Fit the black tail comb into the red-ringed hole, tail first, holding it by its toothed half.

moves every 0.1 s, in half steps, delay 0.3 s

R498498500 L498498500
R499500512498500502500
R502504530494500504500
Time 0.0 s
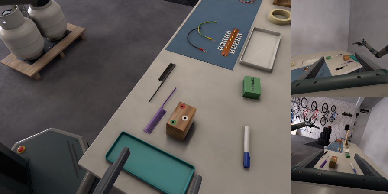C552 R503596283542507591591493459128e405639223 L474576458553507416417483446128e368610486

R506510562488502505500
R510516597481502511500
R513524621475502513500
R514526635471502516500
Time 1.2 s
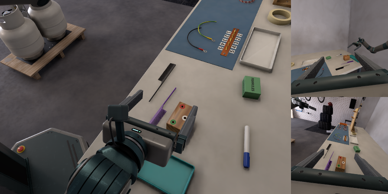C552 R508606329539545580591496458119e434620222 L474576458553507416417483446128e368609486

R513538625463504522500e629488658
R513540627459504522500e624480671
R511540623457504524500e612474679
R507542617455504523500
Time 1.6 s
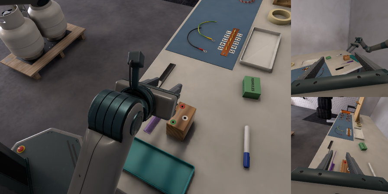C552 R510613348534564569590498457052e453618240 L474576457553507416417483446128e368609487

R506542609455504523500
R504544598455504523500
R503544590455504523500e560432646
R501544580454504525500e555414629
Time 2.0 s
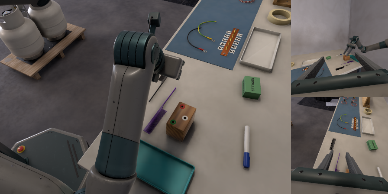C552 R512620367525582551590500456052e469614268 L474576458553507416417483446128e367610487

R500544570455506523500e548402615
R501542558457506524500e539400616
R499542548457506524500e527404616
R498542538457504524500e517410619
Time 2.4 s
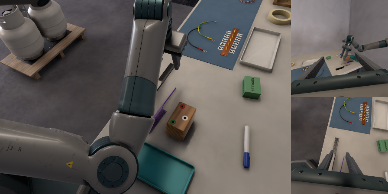C552 R513628381514595528589501454052e478602291 L474576458553507416417483446128e367610487

R496544530457504524500e507414623
R495544522457504524500e497420630
R493542514457506524500e484428635
R494538504459504522500e472446635
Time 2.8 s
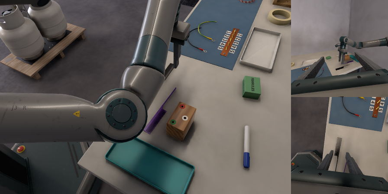C552 R512636389501600503588501452052e482587309 L474576458553507416417483446128e367610487

R492534498463504520500e462468632
R494524494471504516500
R492516492479502511500
hold
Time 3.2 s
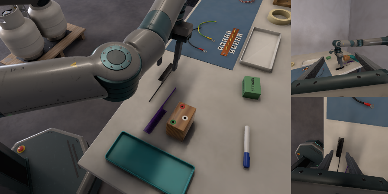C552 R512643391487597479586500450052e479578329 L474576458553507416417483446128e367610487

R496504494
hold
hold
hold
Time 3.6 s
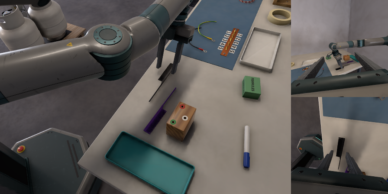C552 R511645390482594471586500449052e475577338 L474576458553507416417483447128e367610487

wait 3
R496496494
hold
R494496494
hold
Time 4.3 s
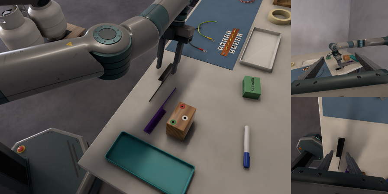C552 R511645390483594470586500449052e475577339 L474576458553507416417483446128e367610487

hold
R498498496
hold
hold
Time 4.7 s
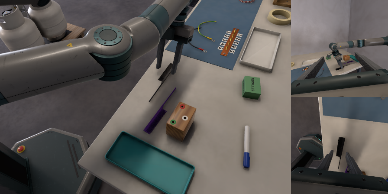C552 R511645390483594471586500449052e475577338 L474576458553507416417483447128e367610487

R496500496
R494502494
R492506492
R492508492
R492508492
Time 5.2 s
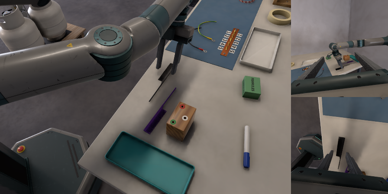C552 R510645390483594470586500449052e475577337 L474576458553507416417483447128e367610487

R494510494
R496510494
R496510494
R496508494
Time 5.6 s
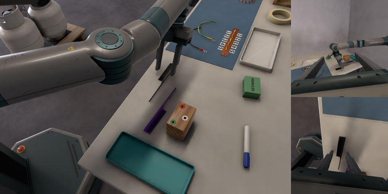C552 R510647389483594471586500449052e476578336 L474576458553507416417483447128e367610487

R496508496
R498508496
R498508498
R498506498
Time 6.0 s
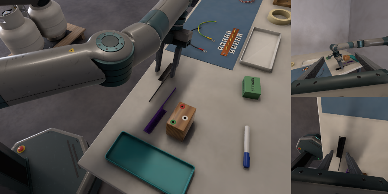C552 R509649388483594471586500449052e476580335 L474576458553507416417483447128e367610487

R498506498
R498506496
R498510496
R498498496
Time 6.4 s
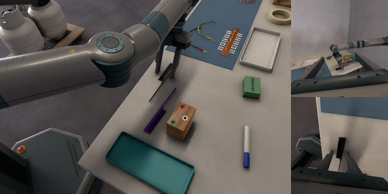C552 R509650388483594470586500449052e476580336 L474576458553507416417483447128e367610487

hold
hold
hold
hold
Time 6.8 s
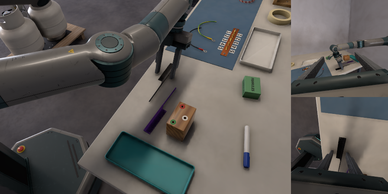C552 R509650388483594471586500449052e476580336 L474576458553507416417483446128e367610487

hold
R498498498500500500460
hold
hold
hold
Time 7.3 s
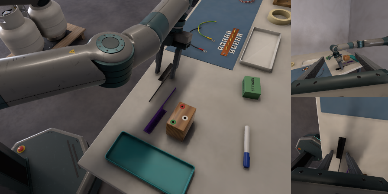C552 R509650388483594471586500449046e476580335 L474576458553507416417483446128e367610487

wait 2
R498480492
R499458488504500496500e514474473
R503428480515500491500e534444428
R504408470527500486500e547430382
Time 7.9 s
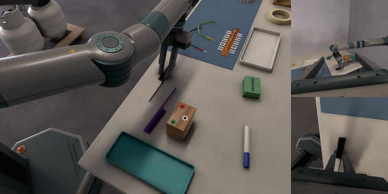C552 R510650388483594470586500449025e476580336 L474576458553507416417483447128e367610487

R504400462535500482500e545434352
R503400456541498480500
R505402452543498478500
R507406446545498479500
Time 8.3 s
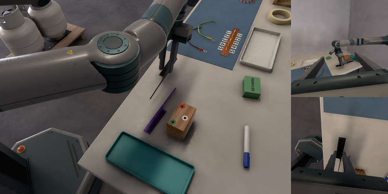C552 R511637385490598481586499449025e482570319 L474576458553507416417483447128e367610487

R507408442545498477500
R508412438545498477500
R508416434545498477500e481508341
R508422432545498477500
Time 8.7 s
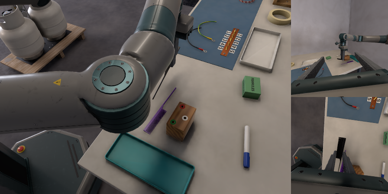C552 R512623377503600505587500450025e486565292 L474576458553507416417483447128e367610487

R508426430545498477500
R510432428546498475500
R508436428546498475500
R508442430546498475500
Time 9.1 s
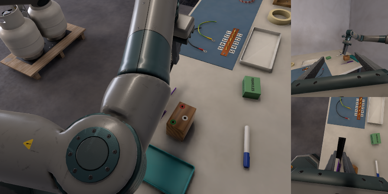C552 R514610367516594530587501451025e482566267 L474576458553507416417483447128e367610487

R508448432546498475500
R508456434544498474500
R508462438544498474500
R505470442546498475500
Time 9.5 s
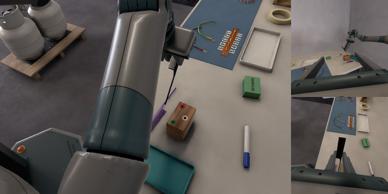C552 R516601356527581552588501452025e473569242 L474576458553507416417483447128e367610487

R505478448546498475500
R505484452546498475500
R504490462542498474500
R502496470537498478500
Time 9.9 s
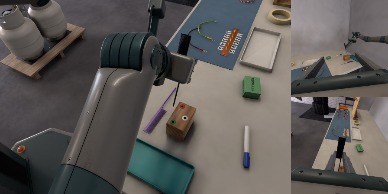C552 R517596347537562570588501453025e459571223 L474576458553507416417483447128e367610487

R499500480529498482500
R499502486521498487500
R498502494512500493500
R498500498506500496500
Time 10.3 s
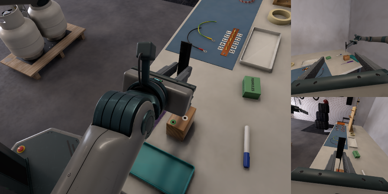C552 R518595341542541581589500454025e448571212 L474576458553507416417483446128e368609487

hold
hold
hold
hold
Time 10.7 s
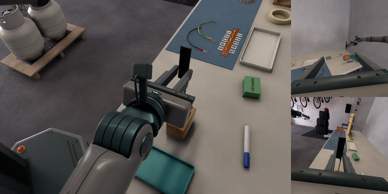C552 R518596340543535583589500454025e446571210 L474576458553507416417483446128e368609487

hold
hold
R498498504
R498498506
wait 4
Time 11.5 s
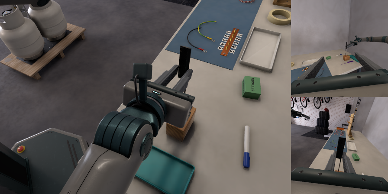C552 R518596341543535583589500454025e446571211 L474576458553507416417483446128e368610487

R496500500
R496504502
R494506502
R496508502
R496508500
R496508500
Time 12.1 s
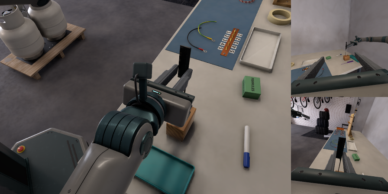C552 R518596341543535583589500454025e446572211 L474576458553507416417483446128e368610487

R496510500
R496510500
R498512500
R498512502
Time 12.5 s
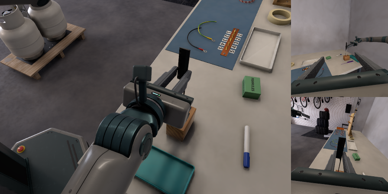C552 R518598341543535583589500454025e446572211 L474576458553507416417483446128e368610487

R498514502
R498514500
R498514500
R498512500
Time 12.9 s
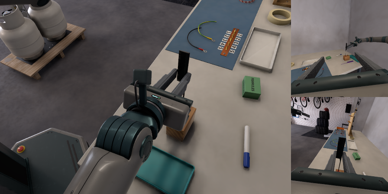C552 R518600341543535583589500454025e446573211 L474576458553507416417483446128e368609487

R496512500
R496512500
R496514500
R498514500
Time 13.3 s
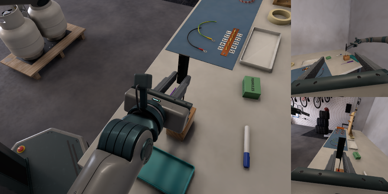C552 R518603341543535583589500454025e446573211 L474576458553507416417483446128e368609487

R498514502
R498512502
R498512502
R498512500
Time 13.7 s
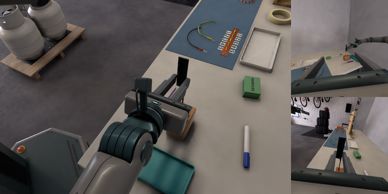C552 R518605341543535583589500454025e446574211 L474576458553507416417483446128e368610487

R498512500
R496514500
R496514502
R496512502
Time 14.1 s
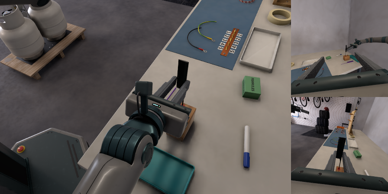C552 R518607341543535583589500454025e446575211 L474576458553507416417483446128e368610487

R498512502
R498512500
R498514500
R498514500
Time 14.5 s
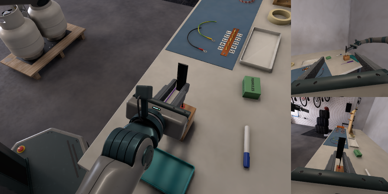C552 R518610341543535583589500454025e446576212 L474576458553507416417483446128e368609487

R496512500
R496512502
R498512502
R498512502
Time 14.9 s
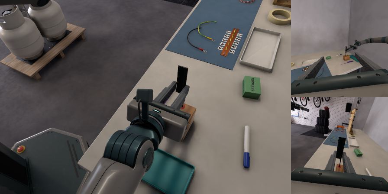C552 R518612341543535583589500454025e446577212 L474576458553507416417483446128e368609487

R498514500
R498514500
R498498500
hold
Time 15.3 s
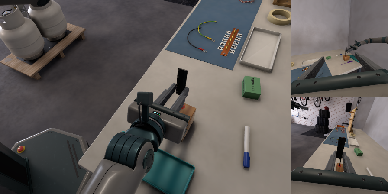C552 R518614341543534584589500454025e447578212 L474576458553507416417483446128e368609487

hold
hold
R496498500
hold
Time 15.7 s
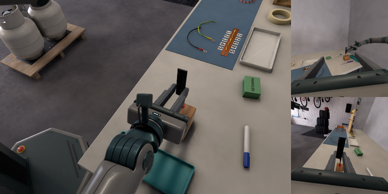C552 R518614342543534584589500454025e447578212 L474576458553507416417483446128e368610486

R496498500500500500519
hold
hold
hold
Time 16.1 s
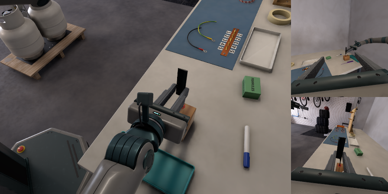C552 R518614341543534584589500454040e447578212 L474576458553507416417483446128e368610487

R496494500500500500520
R494486494
R489472485
R480446469
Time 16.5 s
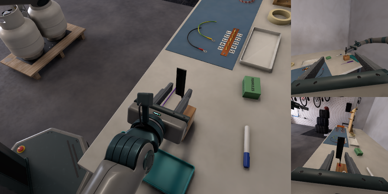C552 R518614341543534584589500454064e447577212 L474576458553507416417483446128e368609487

R473422454
R467404444
R463398440
R463396440
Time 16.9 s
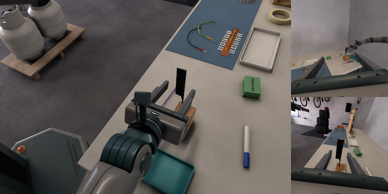C552 R516608337543534583589500454064e443572208 L474576458553507416417483447128e368610487

R463400444
R471418454
R478442469
R487466483
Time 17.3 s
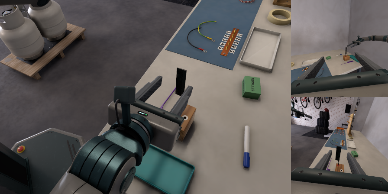C552 R511592327543535583589500454064e433562201 L474576458553507416417483446128e368610487

hold
hold
hold
hold
